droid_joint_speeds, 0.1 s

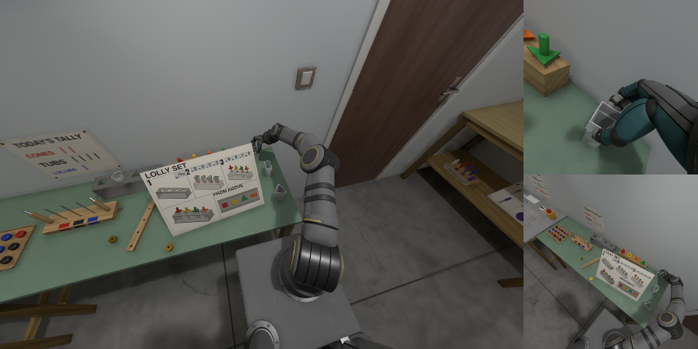R joints 30 72 42 57 -8 31 -22, 673 0 82, -6 34 -94, 98 19 0, 34, tips 13 16 104, 18 63 105, 3 64 105. Torso joints 593. Base. Camera 12 139 756, 58 -16 -80, -26 -97 0

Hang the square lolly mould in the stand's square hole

[0.01, -0.29, 0.00, 0.05, 0.05, 0.18, 0.13, 0.76, 0.000, 0.000, 0.000, 0.000, 0.000, 0.000, 0.000, 0.000, 0.000, 0.000, 0.000, 0.000, 0.00]
